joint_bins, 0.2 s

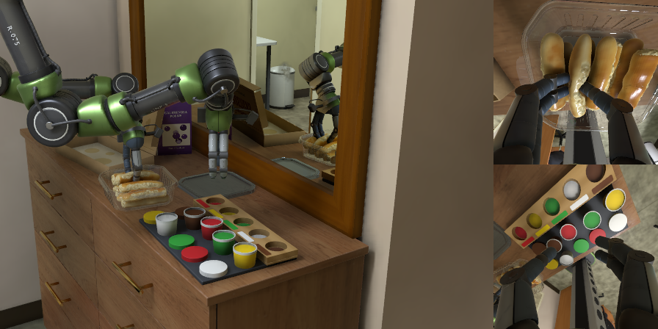R joints 38 12 101 42 -108 105, 475 -441 1097, 0 0 -100, -61 -79 0, 58, tips 0 -38 145, 12 37 146, -12 37 146. L joints -27 13 76 40 -82 97, 476 -56 956, 0 0 -100, -28 -96 0, 13, tips 0 14 145, 12 -17 147, -12 -16 147. Torso joints 840. Base. Camera -336 -1530 1588, 60 73 -34, 78 -63 2

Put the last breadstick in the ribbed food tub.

133 126 120 126 137 123 119 128 128 128 128 128 128 128 128 128 128 127 132 128 125 130 73 128 142 128 128 116 128 128 117 128 128 128 128 128
